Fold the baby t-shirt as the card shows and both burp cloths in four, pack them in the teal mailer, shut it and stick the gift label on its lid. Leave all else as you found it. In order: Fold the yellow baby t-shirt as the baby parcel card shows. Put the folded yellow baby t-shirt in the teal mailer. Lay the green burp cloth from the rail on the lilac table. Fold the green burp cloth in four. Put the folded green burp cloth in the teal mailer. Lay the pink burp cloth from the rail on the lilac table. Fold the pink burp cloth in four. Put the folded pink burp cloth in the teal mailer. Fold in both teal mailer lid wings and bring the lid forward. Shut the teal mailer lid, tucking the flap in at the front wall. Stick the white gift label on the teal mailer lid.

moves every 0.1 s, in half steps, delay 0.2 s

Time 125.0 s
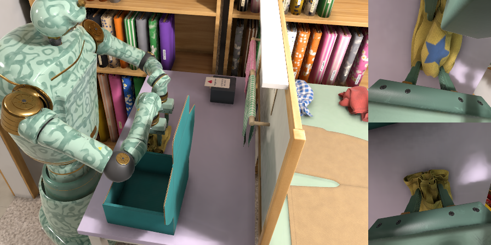C541 R471733481502600507401501516041e453683406 L476734506498599490401500517041e459698579

hold
R497506500499500501490 L500506500500500500490
R499506499500500503490 L500506500500500500490
R499508499500500503493 L501506501500500500494
R499506499
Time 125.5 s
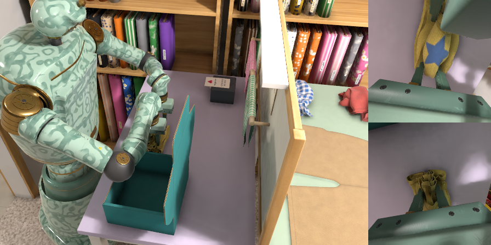C541 R471733481502600507401501516027e453682406 L476734506498599490401500517027e459698579

hold
hold
R499506499500500500490 L499506501501500499490
hold
R497508500499502501491 L500506500500500500492
hold
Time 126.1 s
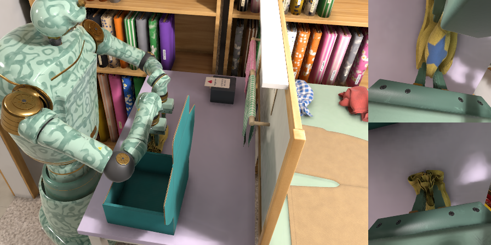C541 R471733481502600508401501516018e453683406 L476734506499599490402501517016e459698579

R499506499499500501492 L500506503500500500493
R499506499499500501492 L499506501503498500493
R499506499499500501492 L499506501503498500493
hold
hold
